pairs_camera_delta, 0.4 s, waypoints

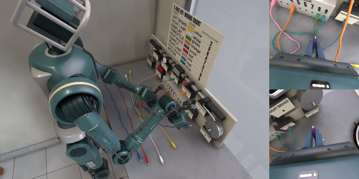R 254 177 881, 55 56 61, 9 69 -71, 11. L 159 98 1087, 48 36 80, 46 67 -58, 11. Base. Camera 908, 0 -71 -70

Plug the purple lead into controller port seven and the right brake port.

R: position x=+53 y=-41 z=+22 rotation rx=+0.3 ry=-10.0 rz=-10.5 grip=-11 | L: position x=+70 y=-17 z=+39 rotation rx=+2.9 ry=+3.2 rz=+4.8 grip=-11 | base forward=+0 left=+0 turn_left=+0.0
